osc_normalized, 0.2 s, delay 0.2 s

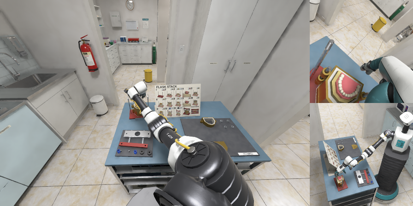R 600 -540 1017, 2 -1 -100, 76 -65 2, 96, tips 15 -10 124, 24 104 125, 6 105 125, -10 40 65, -21 40 59. Base. Head -51 38. Camera 49 -71 1558, 50 -61 -62, -77 -63 0

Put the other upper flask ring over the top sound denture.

[-0.224, 0.006, -0.043, -0.001, 0.002, 0.091, -1.00, 0.000, 0.000, 0.000, 0.000, 0.000, 0.000, 0.000, 0.000, 0.000, 0.000, 0.000, 0.000, 0.000, 0.000, 0.000, 0.000, 0.000, 0.000, 0.000, 0.000]
